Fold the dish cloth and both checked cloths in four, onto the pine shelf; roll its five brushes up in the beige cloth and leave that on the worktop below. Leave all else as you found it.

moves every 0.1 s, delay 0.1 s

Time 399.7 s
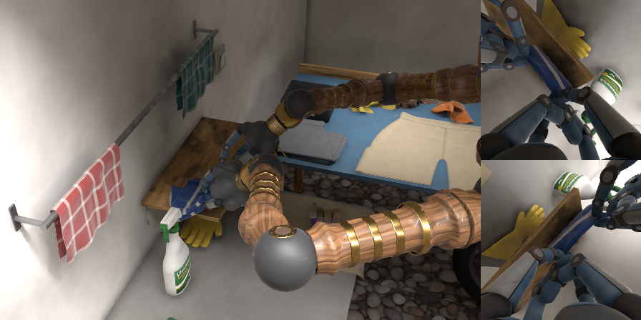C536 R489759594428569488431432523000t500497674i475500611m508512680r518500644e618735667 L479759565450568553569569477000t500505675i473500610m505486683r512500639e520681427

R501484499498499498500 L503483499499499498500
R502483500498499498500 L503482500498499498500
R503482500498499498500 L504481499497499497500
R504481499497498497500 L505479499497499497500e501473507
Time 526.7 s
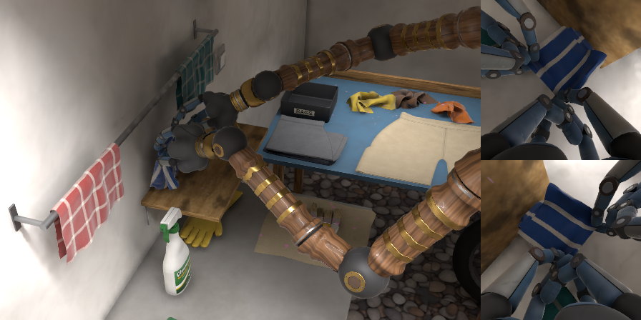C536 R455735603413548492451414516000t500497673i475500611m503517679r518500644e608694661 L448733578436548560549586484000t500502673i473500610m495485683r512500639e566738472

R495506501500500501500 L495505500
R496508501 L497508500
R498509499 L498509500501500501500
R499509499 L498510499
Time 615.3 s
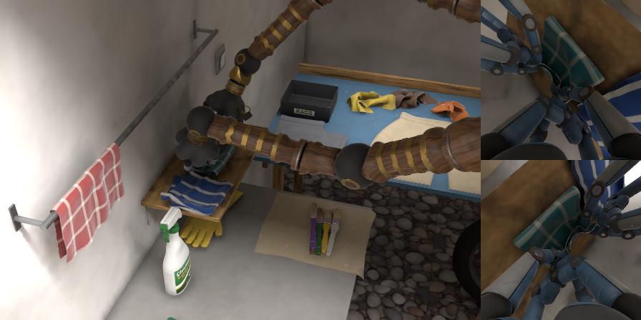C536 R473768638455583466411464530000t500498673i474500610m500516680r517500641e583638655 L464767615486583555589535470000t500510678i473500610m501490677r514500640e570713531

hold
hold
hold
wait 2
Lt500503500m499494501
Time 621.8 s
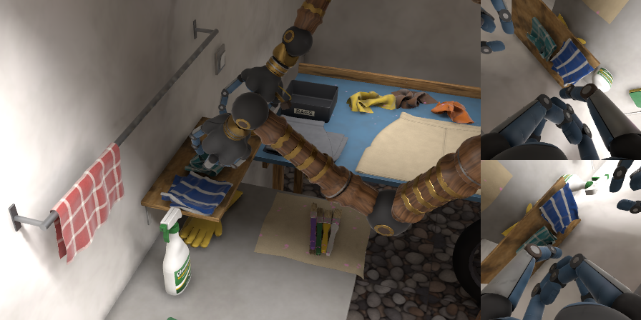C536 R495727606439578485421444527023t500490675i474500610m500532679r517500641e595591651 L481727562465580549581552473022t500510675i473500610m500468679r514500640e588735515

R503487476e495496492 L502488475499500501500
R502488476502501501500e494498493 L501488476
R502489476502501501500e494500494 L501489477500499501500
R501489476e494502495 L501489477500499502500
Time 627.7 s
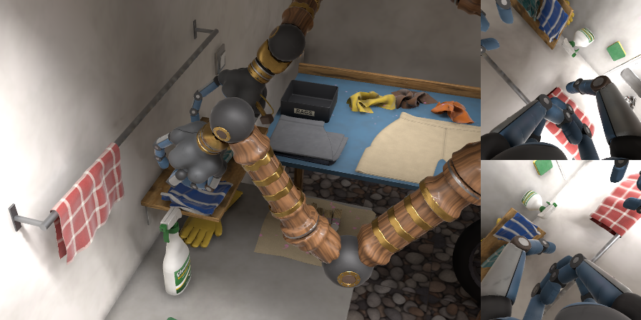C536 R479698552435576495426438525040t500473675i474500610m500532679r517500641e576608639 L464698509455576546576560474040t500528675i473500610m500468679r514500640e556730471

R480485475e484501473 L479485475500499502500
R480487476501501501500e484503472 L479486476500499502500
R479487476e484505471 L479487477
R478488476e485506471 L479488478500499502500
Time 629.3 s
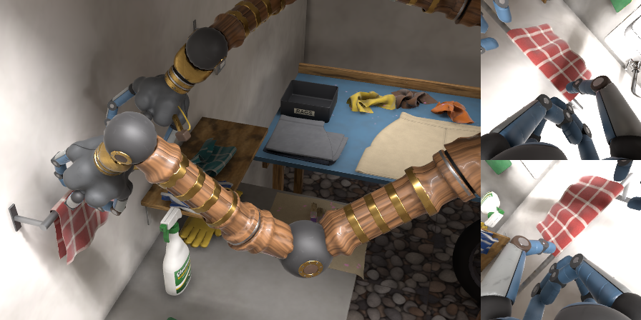C536 R437683518435576500427437524040t500473675i474500610m500532679r517500641e556616592 L422683474451574545573564476040t500528675i473500610m500468679r514500640e532703455

L499498499
R503498501
hold
hold
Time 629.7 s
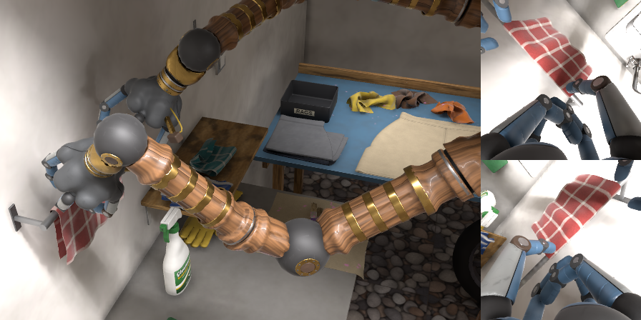C536 R434682516434575501427436524040t500473675i474500610m500532679r517500641e556617590 L419683473450574545573564476040t500528675i473500610m500468679r514500640e531701455

hold
hold
R502499501 L502499502
hold
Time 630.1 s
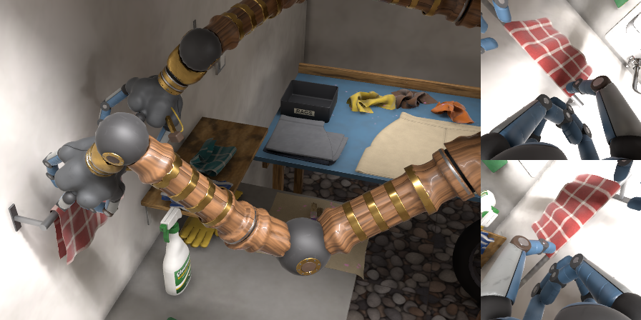C536 R434682516434575501427436524040t500473675i474500610m500532679r517500641e556617590 L420683473450574545573564476040t500528675i473500610m500468679r514500640e531701455

hold
Rt500502499i500500503r503500495 Lt500498498r503500495
R502498502 L502498501499500500500
R501498502499500499500 L501498501499500498500t500499499r503500495
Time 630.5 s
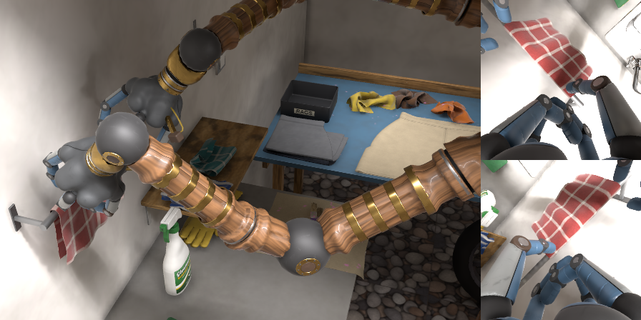C536 R434682516434575501427436524040t500473675i474500610m500532679r517500641e556617590 L420683473450574545573564476040t500528675i473500610m500468679r514500640e531701455

R501499502498500497500r503500495 L500499501499500497500t500499499r503500495
R500500502498500496500 L499499502499500497500t500503500
R500500503498500496500 L499499502499500496500t500504500
R500500503498499496500 L499499502498500495500
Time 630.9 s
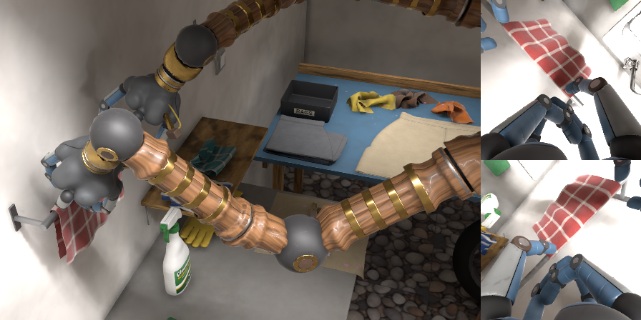C536 R434682517437578499425439525038t500474674i474500609m500532679r516500641e555618589 L419683474453576544575561475038t500526673i473500610m500468679r514500640e529699455

R498500504498499496500 L498500502498500495500r503500495
R498500504497500495500 L497501502498500495500
R498501504497500495500 L497501502498500496500
R498502503498499496500 L498501503498500496500
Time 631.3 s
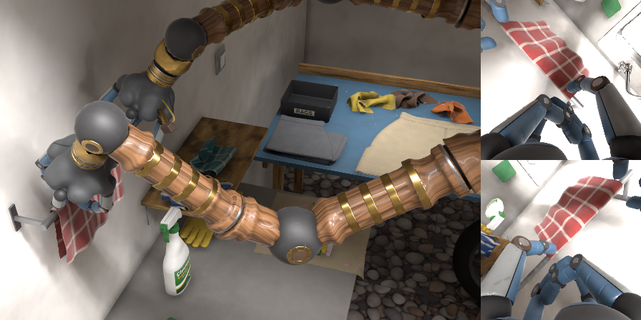C536 R432683518443582496420446527038t500474674i474500609m500532679r516500641e555621588 L417684474459581542580554473042t500530674i473500610m500468679r514500640e526693455

R498501502498499496500 L498501503498500496500t500500499
R498501503498500496500 L498501502499500496500
R498502503498500497500 L498502502499500496500t500499499
R499503503499500498500 L498501502499500497500
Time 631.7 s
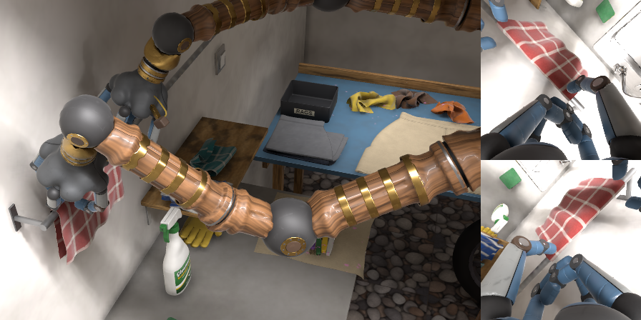C536 R430684519449585492417452528038t500474674i474500609m500532679r516500641e554624585 L415685475465585540583548472042t500530673i473500610m500468679r514500640e524688455

R500503502 L499502502t500498499
R500503502 L500503502
R501503502 L500503502
R501504502 L500503502t500499499
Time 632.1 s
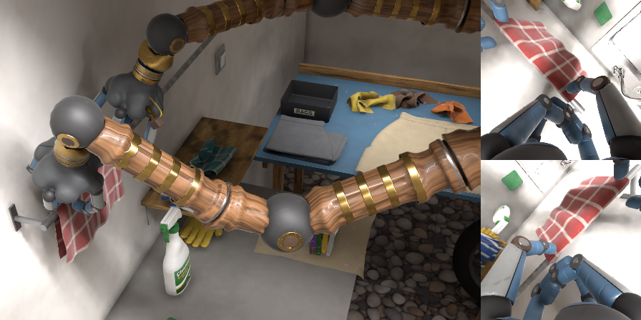C536 R429686519451587492416455528038t500474674i474500609m500532679r516500641e553626582 L414687475467586539584545471041t500529672i473500610m500468679r514500640e523686455

R500504502 L500504502
R500504502 L500504502
R501503502 L500504502t500499499
R501503502e499505487 L500504501
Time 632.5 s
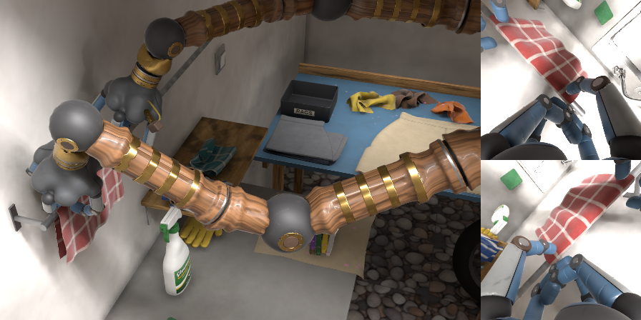C536 R428689520450586492416454528038t500474674i474500609m500532679r516500641e553628581 L413689476467586539584545471040t500527671i473500610m500468679r514500640e523687456

R501503502 L500504501t500499499
R501503502 L500503501t500499499
R501504501 L500503502t500499499
R501503501 L501503502t500498499
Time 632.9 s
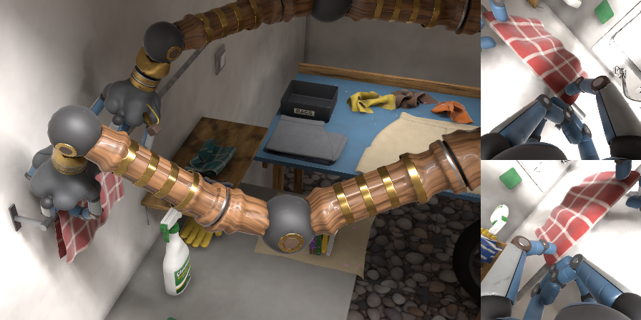C536 R427691520450586492416454528038t500474674i474500609m500532679r516500641e553628580 L412692476467586539584545471038t500526670i473500610m500468679r514500640e524687456

L501501502t500498499
R503499502
Lt500499499
Lt500499499
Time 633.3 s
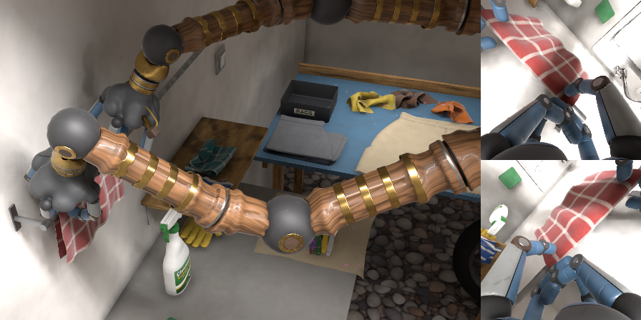C536 R426692520450586492416454528038t500474674i474500609m500532679r516500641e553629580 L411693476467586539584545471036t500524668i473500610m500468679r514500640e524688456

Lt500499499
Lt500498499
R504499500
hold
R504498502
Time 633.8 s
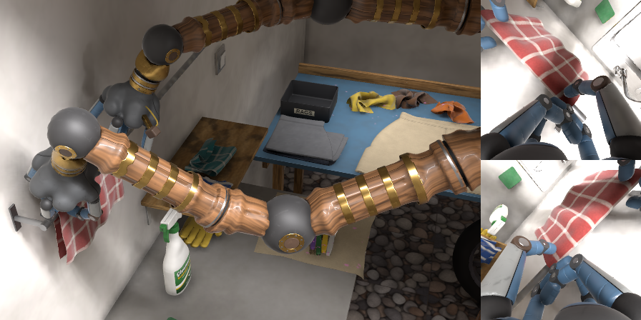C536 R426692520450586492416454528038t500474674i474500609m500532679r516500641e553629580 L411693476467586539584545471034t500522667i473500610m500468679r514500640e524688456

Lt500502500
Lt500503500
hold
Lt500498499m500502500
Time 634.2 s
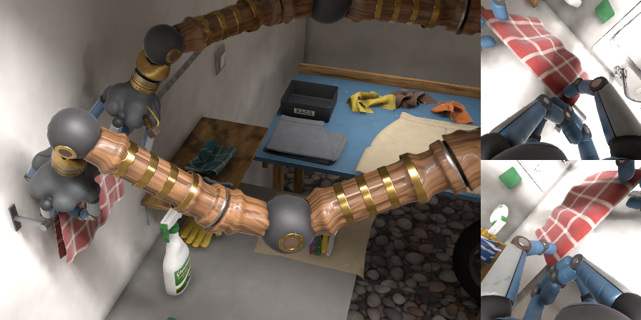C536 R427692520450586492416454528038t500474674i474500609m500532679r516500641e553629581 L411693476467586539584545471035t500523667i473500610m500468679r514500640e524688456

Lt500497502
hold
Lt500497502m500502500
Lt500497502m500502500
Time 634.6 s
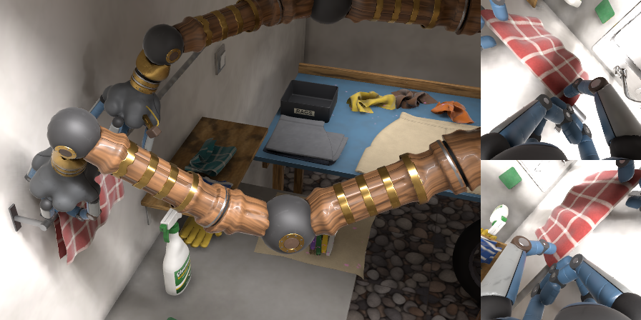C536 R427692520450586492416454528038t500474674i474500609m500532679r516500641e553629580 L411693476467586539584545471032t500521668i473500610m500470679r514500640e524688456

R503498501 Lm500502500
Lt500497502m500502500
Lt500497501m500502500
Lt500496500m500502500
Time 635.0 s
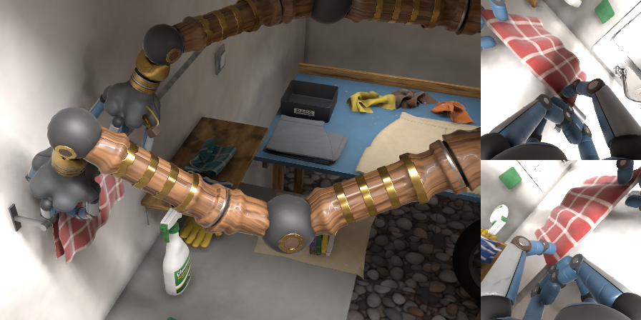C536 R427692520450586492416454528038t500474674i474500609m500532679r516500641e553629580 L411693476467586539584545471028t500519671i473500610m500472679r514500640e524688456

L502499501t500496500m500502500
Lt500495500m500502500
Lm500502500
Lt500495499m500502500
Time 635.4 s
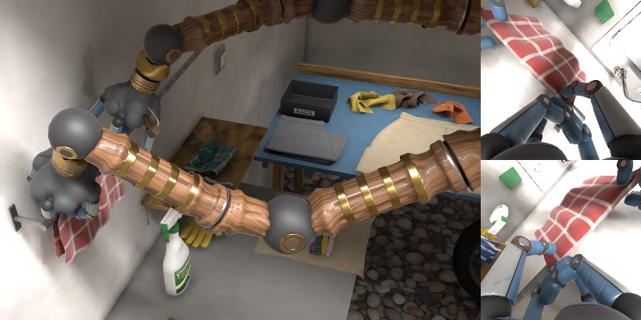C536 R427692520450586492416454528038t500474674i474500609m500532679r516500641e553629580 L412693476467586539584545471024t500517672i473500610m500474679r514500640e524688456

Lt500495499m500502500
Lt500495499m500502500
Rt500502502m500498500 Lt500495499m500502500
Lm500502500
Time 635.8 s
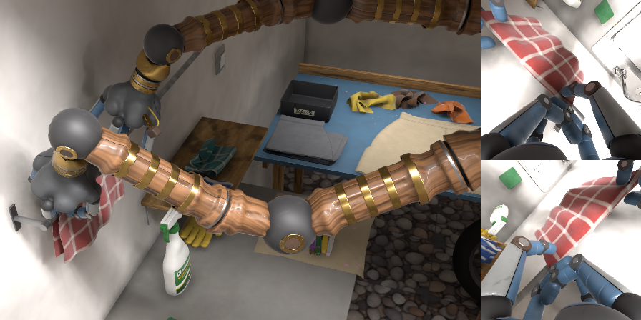C536 R427692520450586492416454528038t500474674i474500609m500532679r516500641e553629580 L412693476467586539585545471020t500516674i473500610m500476679r514500640e524688456

Rm500498500 Lt500495499m500502500
Rt500502501m500498500 Lm500502500
Rt500502501m500498500 Lt500496499m500502500
Rt500502501m500498500 Lt500496499m500502500
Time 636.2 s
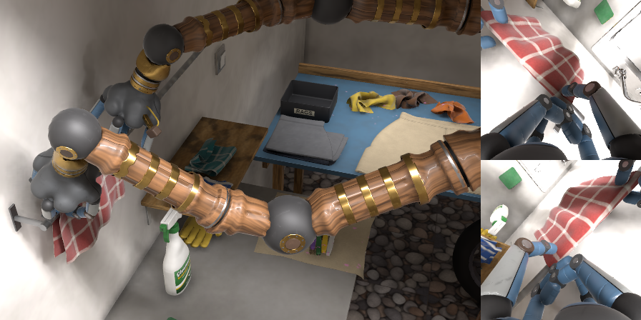C536 R427692520450586492416454528033t500477676i474500609m500530679r516500641e553629580 L412693476467586539585545471019t500516676i473500610m500478679r514500640e524688456

Rt500502501m500498500 Lm500502500
Rt500502501m500498500 Lt500496499m500502500
Rt500502501m500498500 Lt500495499m500502500
Rt500502501m500498500 Lm500502500
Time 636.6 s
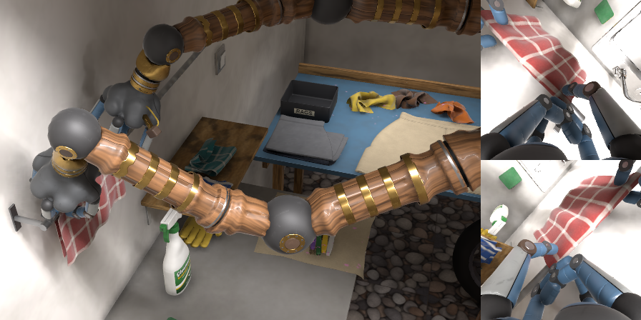C536 R427692520450586492416454528030t500479678i474500609m500528679r516500641e553629580 L412693476467586539585545471018t500517678i473500610m500479679r514500640e524688456

Rt500503500m500498500 Lt500494498
Rt500504499m500498500 Lt500493497m500503500
Rt500505498m500498500 Lt500492497
Rt500506498m500498500 Lt500492496
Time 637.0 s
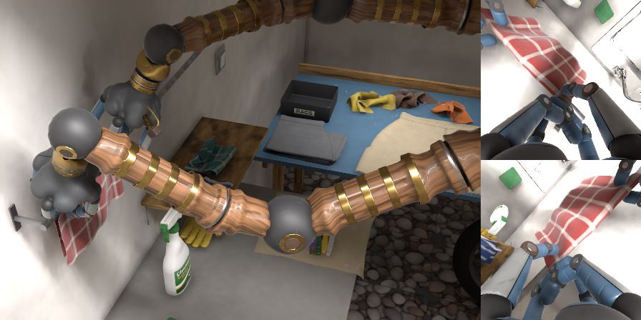C536 R427692520450586492416454528025t500481678i474500609m500526680r516500641e553629580 L412693476467586539584545471018t500517679i473500610m500480680r514500640e524688456

Rt500506498m500498500 Lm500504498
Rt500506498m500498500 Lt500492496m500505498
Rt500507497m500498500
Rt500508497m500498500
